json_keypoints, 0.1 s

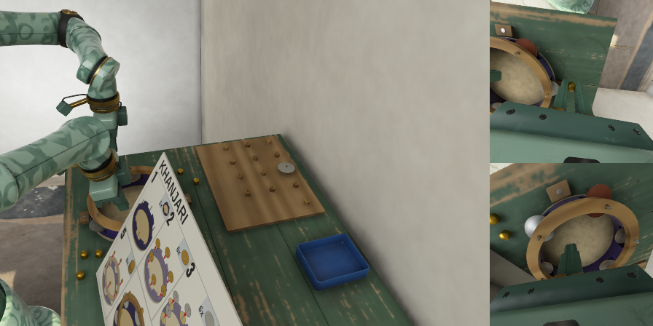R 472 132 44, 14 21 -97, -31 94 16, 0. L 397 276 76, 0 -1 -100, -32 95 -1, 14. Base. Camera 781 -471 676, -6 78 -62, 99 13 6
{"right": {"points": [455.0, 106.5, 160.1, 475.3, 122.8, 42.6, 469.1, 141.6, 45.8]}, "left": {"points": [396.4, 277.6, 195.8, 391.2, 292.4, 75.6, 402.0, 260.1, 76.0]}, "base": [0.0, 0.0, 0.000]}

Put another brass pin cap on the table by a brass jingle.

{"right": {"points": [458.0, 108.1, 196.2, 480.3, 99.9, 74.8, 465.5, 157.4, 83.0]}, "left": {"points": [384.7, 282.9, 152.1, 381.0, 291.2, 32.0, 387.4, 272.2, 32.2]}, "base": [0.0, -0.2, 0.000]}
